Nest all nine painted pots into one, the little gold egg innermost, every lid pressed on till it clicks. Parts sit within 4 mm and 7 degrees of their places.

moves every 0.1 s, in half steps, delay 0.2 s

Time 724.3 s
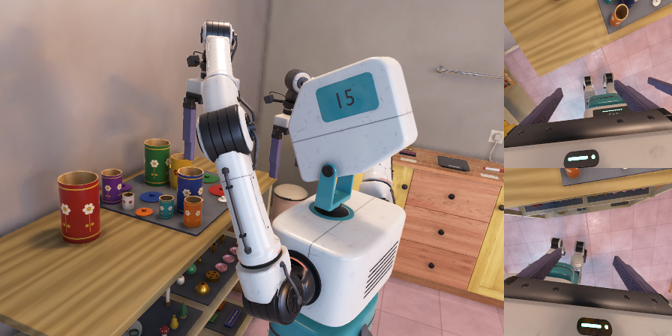C521 R537605529500600500562500578128e606561548 L483578478500600500562500578128e494546413

hold
R500496500 L500496500
R500488500e500488500 L500488500e500488500
R500476500e500474500 L500476500e500474498
R500466500e500464500 L500466500e500462498
R500456500e500458500 L500456500e500460502
R500446500e498456498 L500446500e510456508
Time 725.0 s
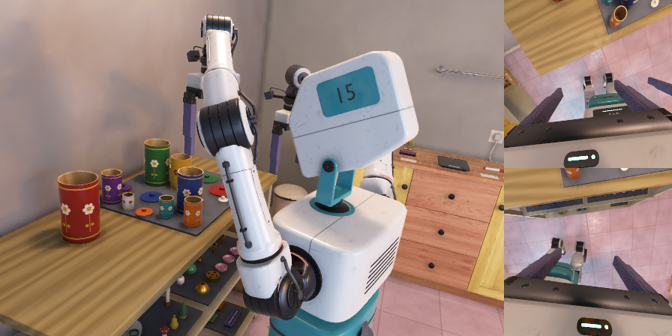C521 R537601529500600500562500578128e606558548 L483574478500600500562500578128e494544413

R500452500e498456498 L500452500e508456506
R500460500e500460500 L502458500e500458500
R500460500e500460500 L500462500e498460498
R500458500e500460500 L498460500e502458500
R500458500e500458500 L500458500e504458502
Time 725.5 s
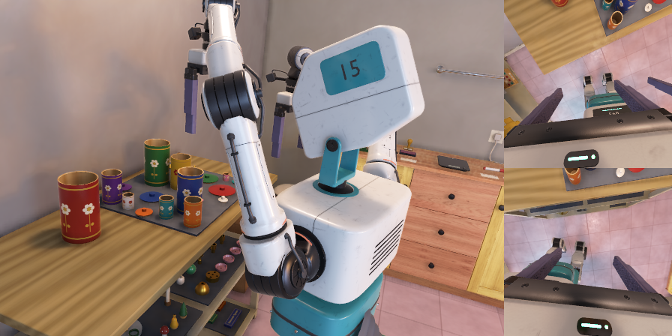C521 R537588529500600500562500578128e605547548 L483561478500600500562500578128e495532414

R500460500e500458500 L500456500e504458502
R500460500e500458500 L500458500e502458500
R500460500e500460500 L500460500e500458500
R500460500e500460500 L500462500e496460498
R500460500e500460500 L500460500e498460500
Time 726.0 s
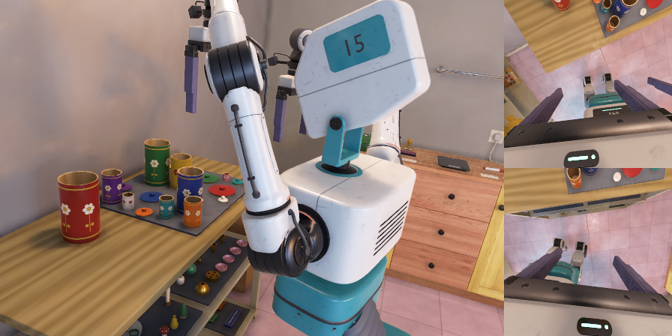C521 R537577529500600500562500578128e605535547 L483550478500600500562500578128e496521414

R500460500e500460500 L500460500e498460500
R500460500e500460500 L500460500e498460500
R500460500e500460500 L500460500e498460500
R500466500e500460502 L500466500e490462496
R500476500e502464504 L500476500e490464492
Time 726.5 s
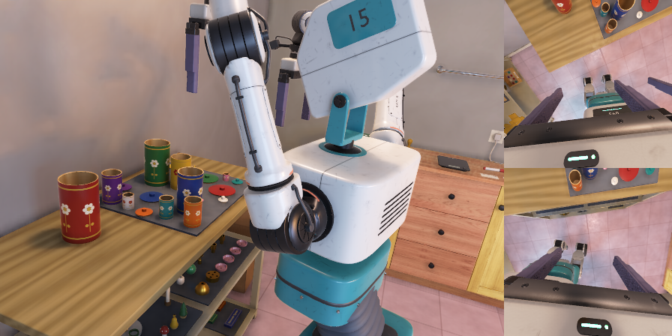C521 R537565529500600500562500578128e605524548 L483539478500600500562500578128e495510414

R500488500e502480502 L498488500e496478494
L500496500
hold
hold
hold
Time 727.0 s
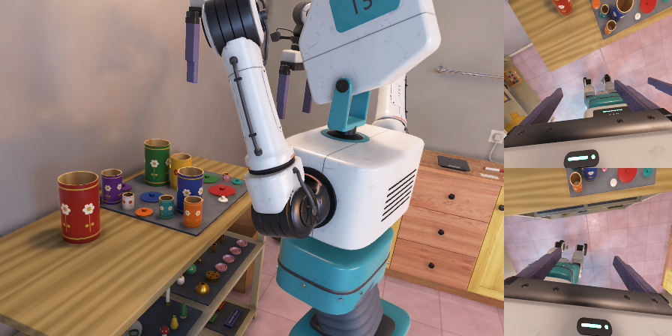C521 R537561529500600500562500578128e606517548 L483534478500600500562500578128e494503413

L500498500 B500500499
B500500490
B500500475
L502500502 B500500458
B500500445
R502500502 B500500436
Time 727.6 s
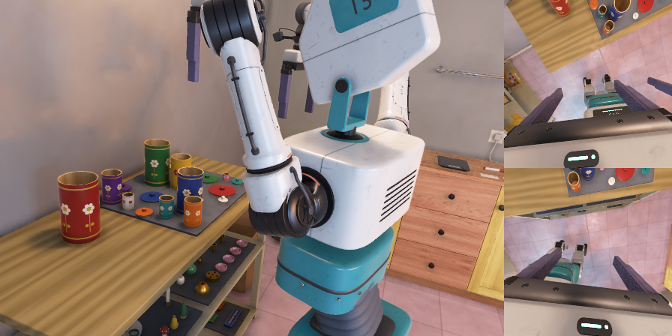C521 R540561530500600500565500576128e609517547 L484534481500600500565500576128e493503416

B500500432
R502498500 B500500433
B500500439
B500500449
R498500500 B500500463
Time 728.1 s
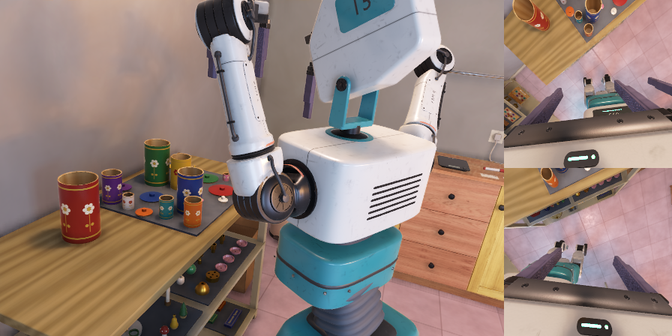C521 R562561534500600500581500559128e633517534 L496534500500600500581500559128e489503434

B500500479
B503500493
B512500500
B525500502
R496502504 B538500501
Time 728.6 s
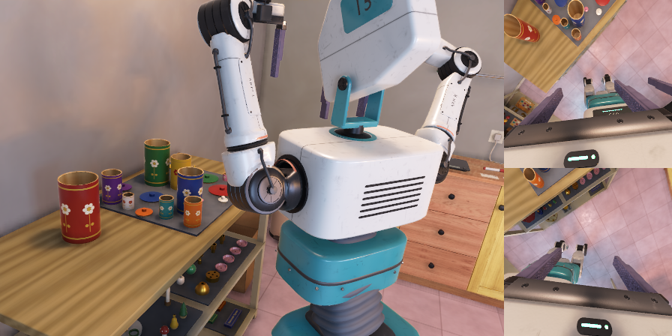C521 R573561535500600500587500549128e644517526 L504534508500600500587500549128e489503444

B549500500
B557500499
B561500499
B561500499
B558500500
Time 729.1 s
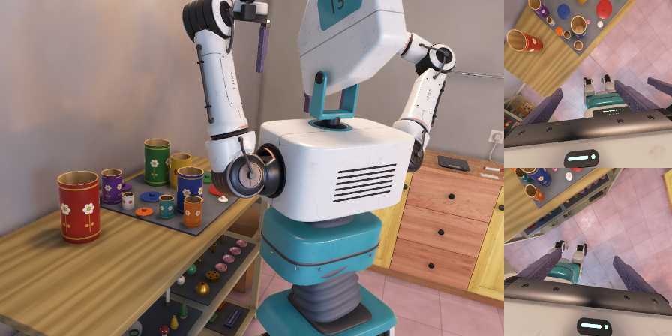C521 R562561553500600500587500549128e633517545 L493534527500600500587500549128e478503462

B552500500
B542500500
B530500499
B516500500
B505500502
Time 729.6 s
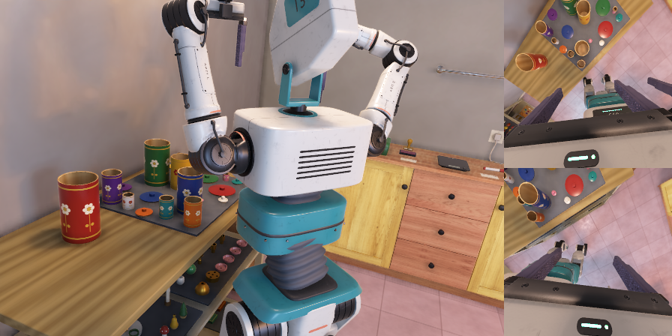C521 R547561580500600500587500549128e618517571 L478534554500600500587500549128e464503489

R502498496 L502498494 B499500509
B499500520
B500500532
B500500542
R498500500 L498500500 B500500551
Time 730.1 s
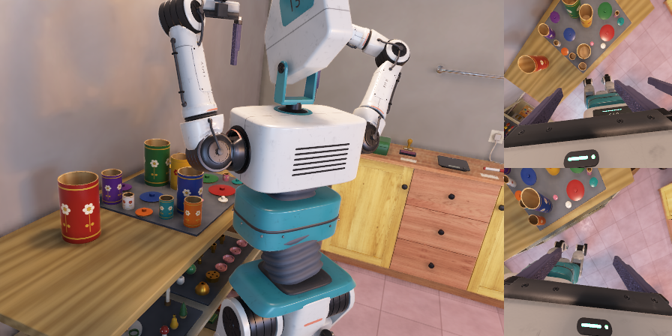C521 R543561583500600500586500551128e614517577 L475534554500600500586500551128e462503490

L500498496 B501500559
B501500566
B500500572
R498500500 B500500576
B500500578
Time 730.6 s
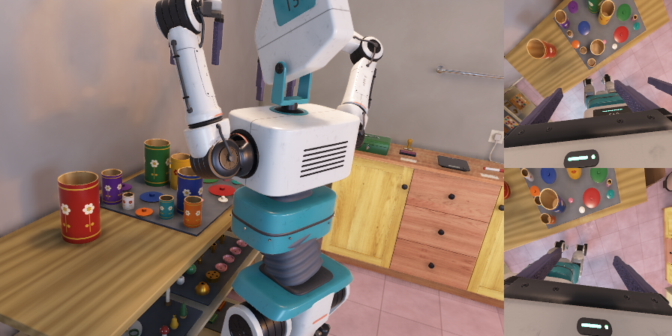C521 R524561582500600500574500568128e595517589 L463534540500600500574500567128e463503474

B500500578
B500500577
B500500574
B500500570
B500500564
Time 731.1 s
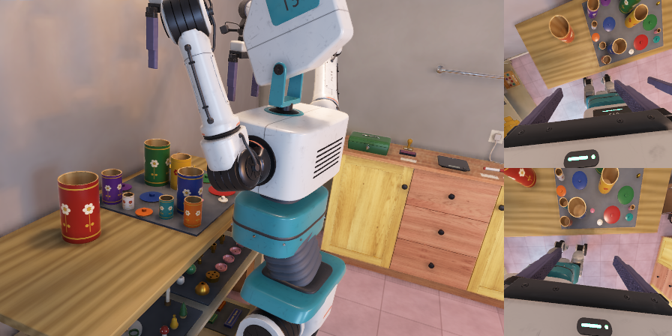C521 R498561572500600500551500586128e563517601 L451534515500600500551500586128e471503452

B500500557
B500500548
B500500539
R502500502 B500500528
L500500502 B500500517
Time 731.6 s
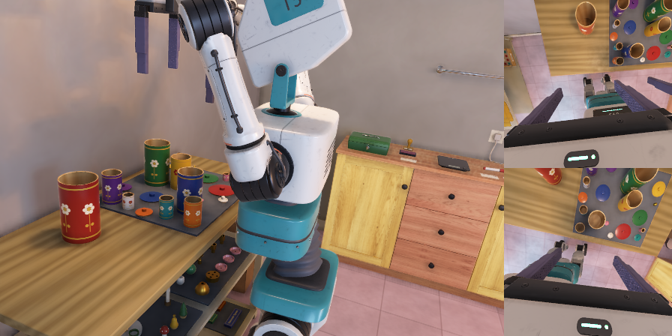C521 R480561560500600500530500595128e537517603 L448534493500600500530500595128e482503436

R502500502
hold
L500500502
hold
hold
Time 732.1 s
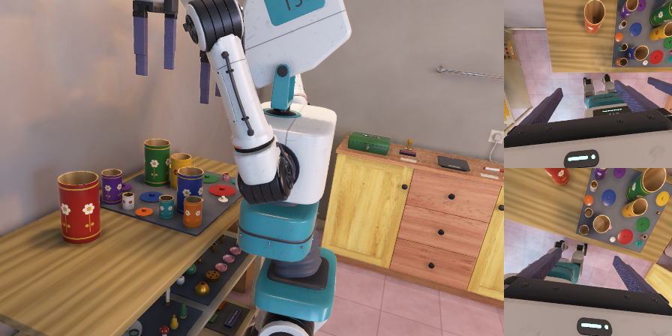C521 R476561557500600500524500597128e531517602 L448534488500600500524500597128e485503433

R500502502500500500460
R497512514500504500460
R493524530500510500460
R488542555500518502460
R483556573500524504460
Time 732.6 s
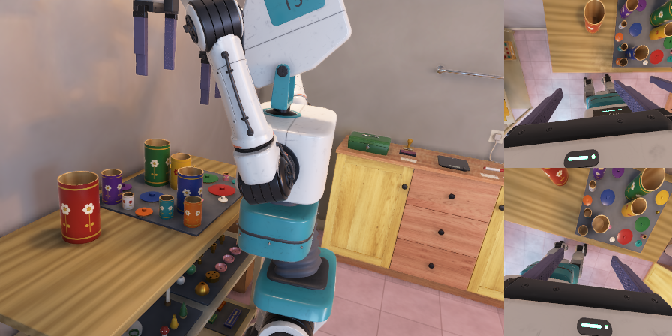C521 R476563559500600500526500596107e531518603 L448534488500600500524500597128e485503434

R481564583502528502460e510556550
R481566585502528502460
R481568585502528504480
R481566585502528504500
R481566585502528502500
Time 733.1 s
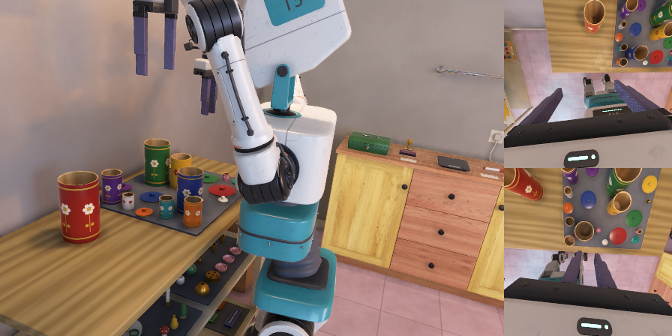C521 R471579579498600501548500588029e534531615 L448534488500600500524500597128e485503433

R479566585502528502500
R479566587504528502500
R481566587504528502500
R481566585504528504500
R481568585504528504500e505544516
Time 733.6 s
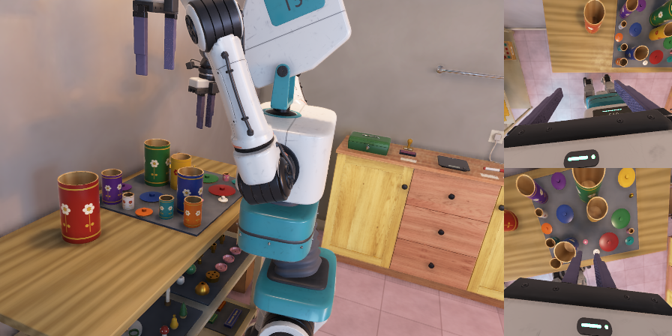C521 R466597603497600503570500572029e538544623 L448534488500600500524500597128e485503433

R481566585504528502500e501544514
R481566587504528502500e494538510
R481566587504528504500e494534508
R481566585504528504500e488524504
R481566585504528502500e480522503
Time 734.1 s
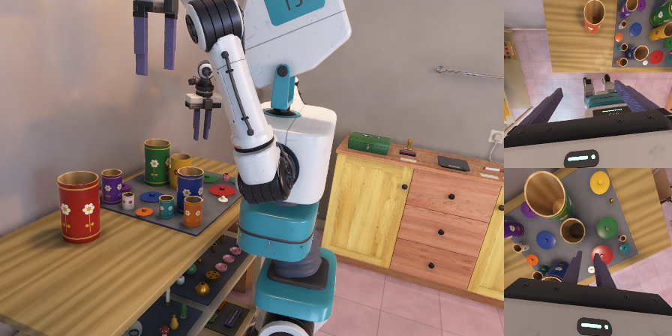C521 R462616626497600507586500551029e539556627 L448534488500600500524500597128e485503433

R479566585504528502500e476520501
R479566585504528502500e470518499
R479566585504528502500e462512495
R479566585504528502500
R479566585504528502500
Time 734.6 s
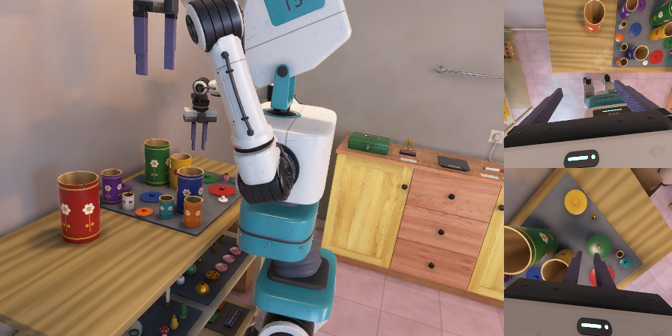C521 R457634650498599510597499526029e533562627 L448534488500600500524500597128e485503434

R479566583504528504500
R479566577504528504500
R482560559504522502500
R486550539502516502500
R491532518502508502500
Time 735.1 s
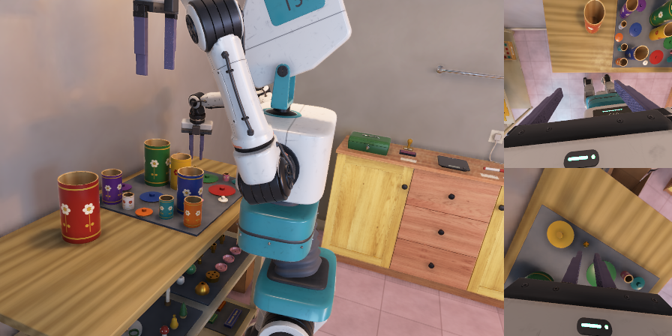C521 R453652672501599513600499499029e516569624 L448534488500600500524500597128e485503433

R494518504
hold
R498502500
hold
hold
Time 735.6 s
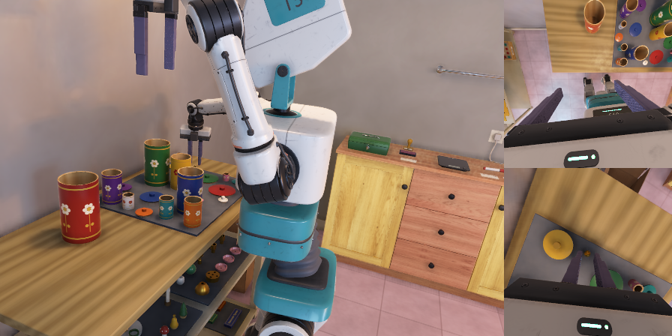C521 R452659676501599514600500494029e509575621 L448534488500600500524500597128e485503433

hold
R498514500
R498528502
R498530502
R498524502
hold
R500504500
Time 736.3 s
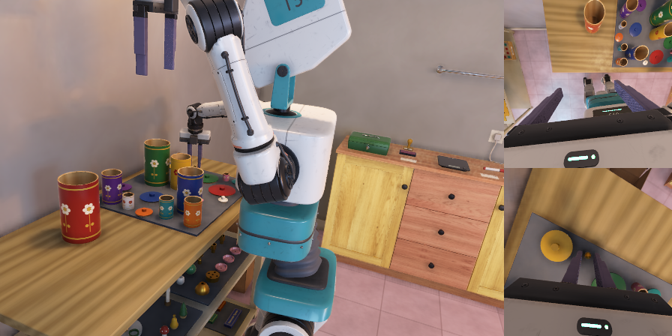C521 R452664676501599514600500494029e507578620 L448534488500600500524500597128e485503434

hold
R500500500500500500485
R500500500
hold
hold
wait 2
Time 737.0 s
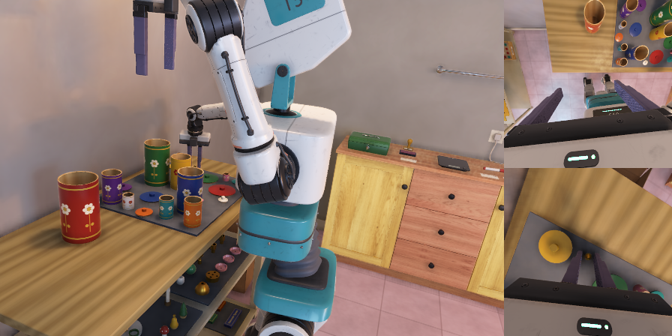C521 R451665676501599514600500495021e506579619 L448534488500600500524500597128e485503434

hold
R500500500500500500496
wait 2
R502488498500502500500
R508474496500504500500
R531466485500510500500
R555468472498516500500
R574470459498518500500
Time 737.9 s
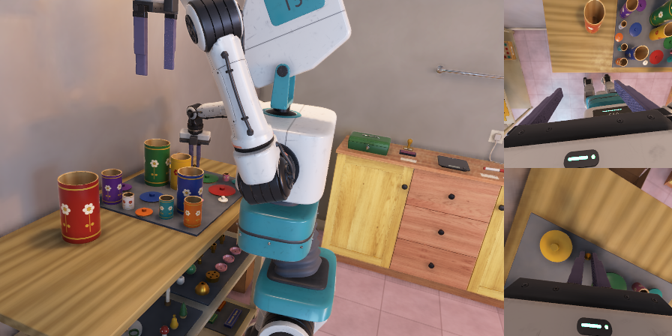C521 R452662676501599514600500493017e508577621 L448534488500600500524500597128e485503434

R582470453498520500500
R586472451498522500500
R588476450498524498500
R584482453498522498500
R576486457498520498500
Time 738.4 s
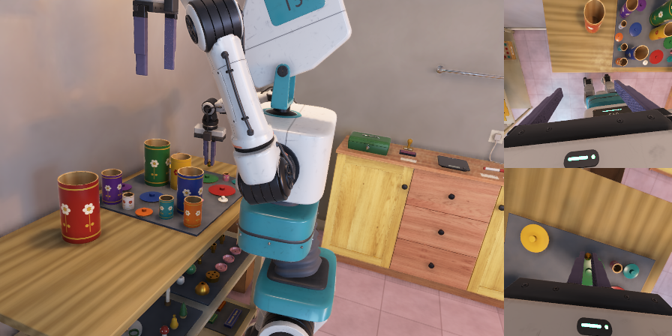C521 R471654665502599514597501476017e537569629 L448534488500600500524500597128e485503434

R557498470498514498500
R533512483500508498500
R514516491500504498500
R504512498
R500506500
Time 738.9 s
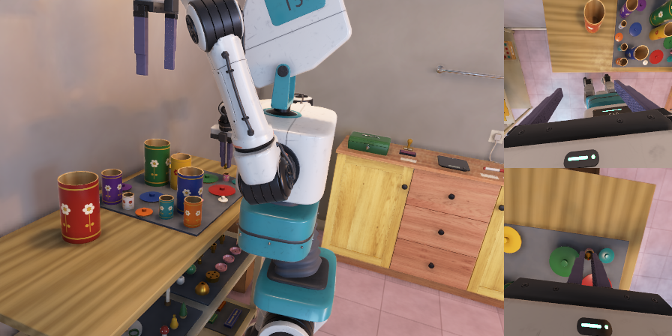C521 R488652656505599513592501461017e557575628 L448534488500600500524500597128e485503434

hold
R500502500
hold
hold
hold
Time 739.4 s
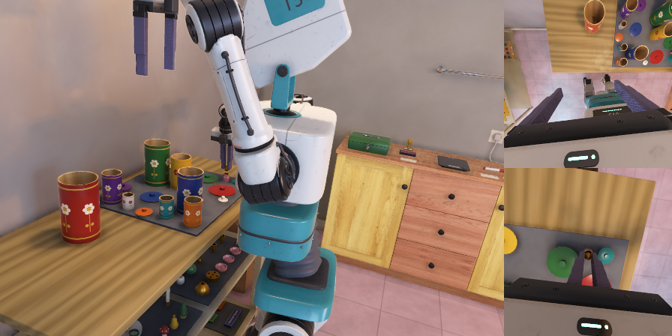C521 R489654655505599513592500461017e557575628 L448534488500600500524500597128e485503434

R500508502
R500516502
R500518500
R500518498
R500514500
R500510500500500500510
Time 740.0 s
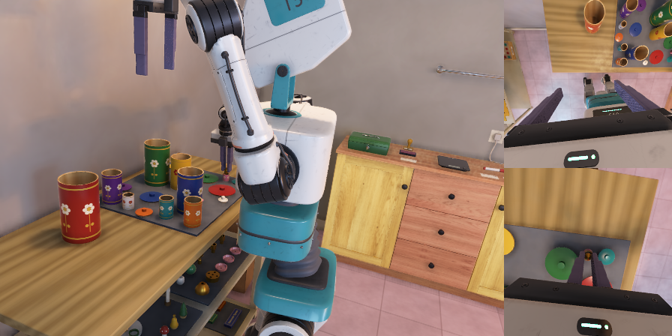C521 R489657655505599513592500461017e556575628 L448534488500600500524500597128e485503433

R500504500500500500507
R500502500
hold
hold
hold
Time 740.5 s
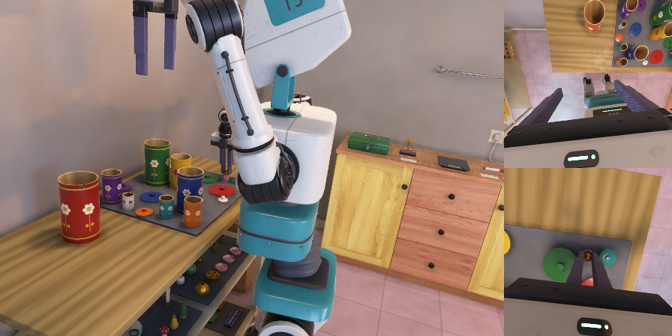C521 R489659655505599513592500460024e556575628 L448534488500600500524500597128e485503433

hold
hold
R500486498
R498472492
R489472468498500500500
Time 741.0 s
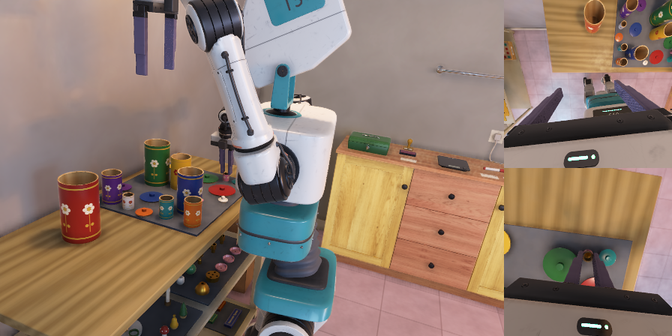C521 R489659655505599513592500461024e556575628 L448534488500600500524500597128e485503433

R480482443496500500505
R469492415494500502500
R464498399492500502500
R460502392492500502500
R460504392492500502500
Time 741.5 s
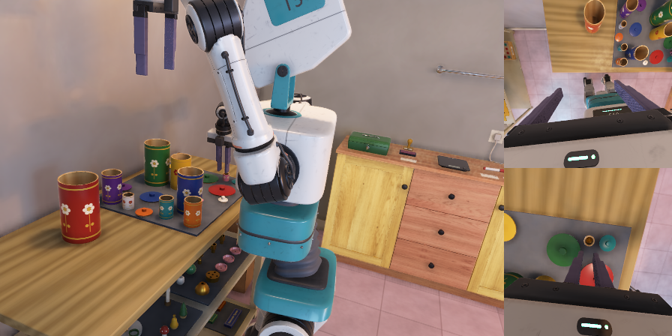C521 R484654644504599511592500461024e555574628 L448534488500600500524500597128e485503434

R462504391492500502500e456484502
R462504391492500504500e450480500
R462506393492500504500e440480496
R464510401492500502500
R473516425494500502500
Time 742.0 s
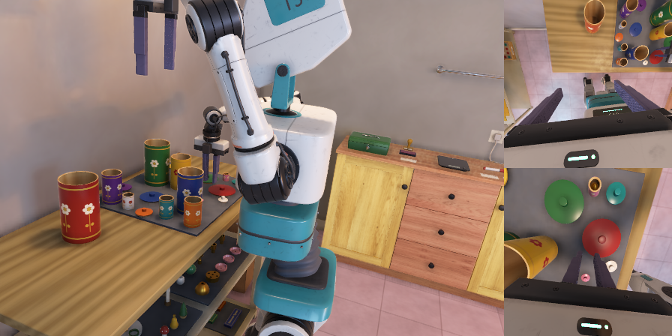C521 R473654614502600505592500461029e543570629 L448534488500600500524500597128e485503433

R482522449494500502500
R491520476
R498514494
hold
R500502502
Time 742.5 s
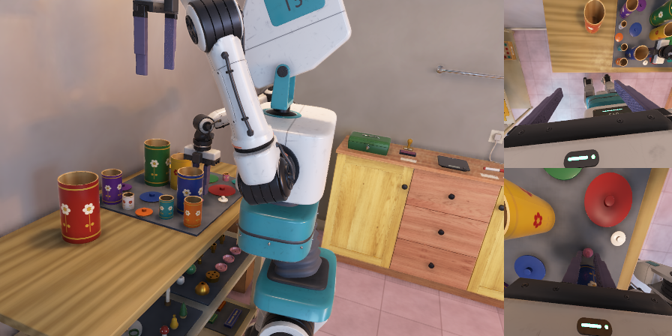C521 R467659596500600500592500461029e531568628 L448534488500600500524500597128e485503434

hold
hold
R500518500
R500532500500500500471
R500524502
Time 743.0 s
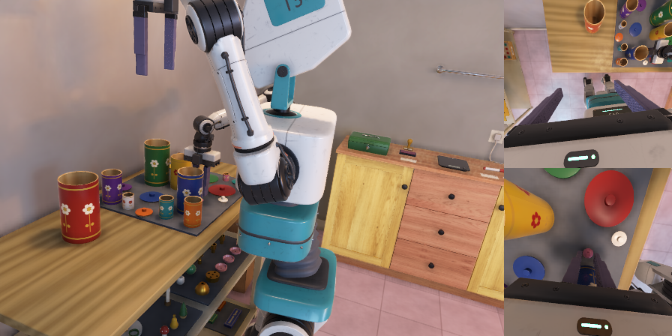C521 R467660597500600500592500461029e531569628 L448534488500600500524500597128e485503434

R500508500
hold
hold
hold
hold
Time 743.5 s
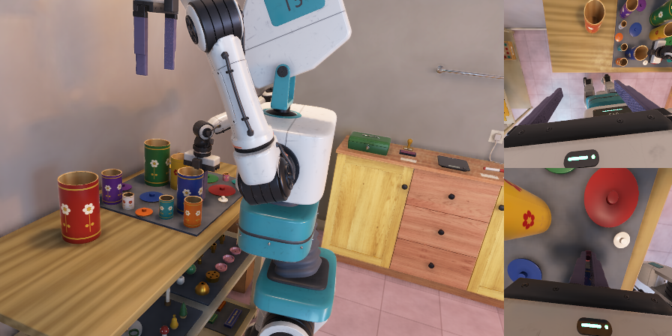C521 R467664597500600500592500460011e530570628 L448534488500600500524500597128e485503434

hold
R500484504
R504466512500498500500
R516460541500496500500
R525462573500494500500
R532470593500492500500
R536478601502492500500
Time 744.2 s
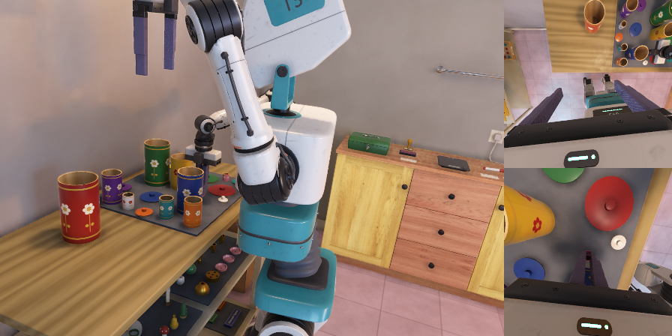C521 R468659601500600500593500462011e535570629 L448534488500600500524500597128e485503434

R538482603502492498500
R538484605502492498500
R536486605502490500500
R538486605502490500500
R538488601502492500500
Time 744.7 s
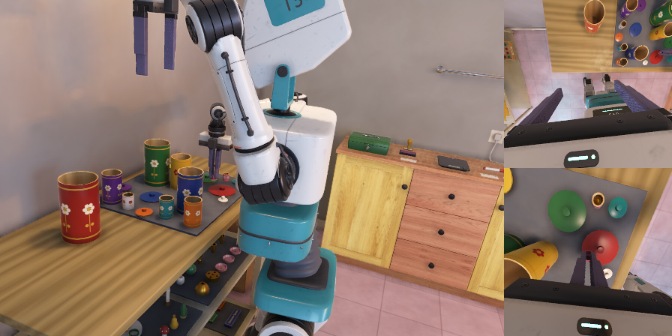C521 R478652627500600500595500469011e553574629 L448534488500600500524500597128e485503434

R534494595502492500500
R525506571
R516514545502496498500
R507516522
R500512506
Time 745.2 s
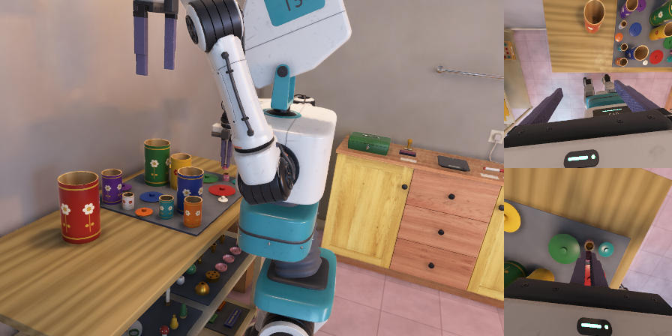C521 R488650653500600500597500476011e559575628 L448534488500600500524500597128e485503434

R498508500
hold
hold
hold
R500512498
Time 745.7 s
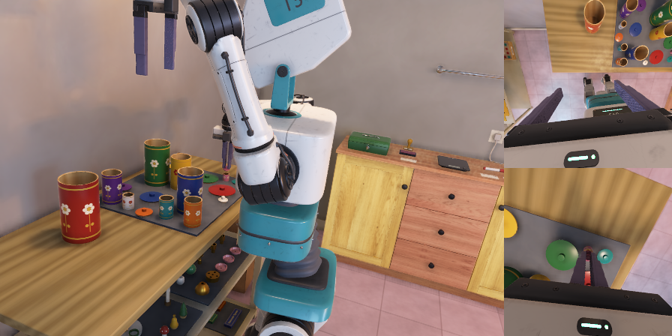C521 R488653655500600500597500477011e558575628 L448534488500600500524500597128e485503434

R502524498
R502530500
R502530500
R504532500
R508540500
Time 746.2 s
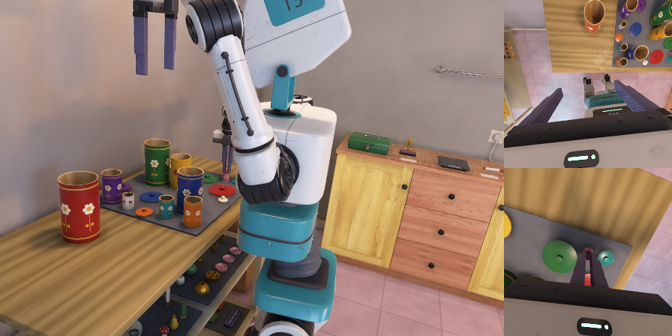C521 R489658655500600500597500477011e557576628 L448534488500600500524500597128e485503434

R508542500
hold
hold
hold
R506520500498500498500
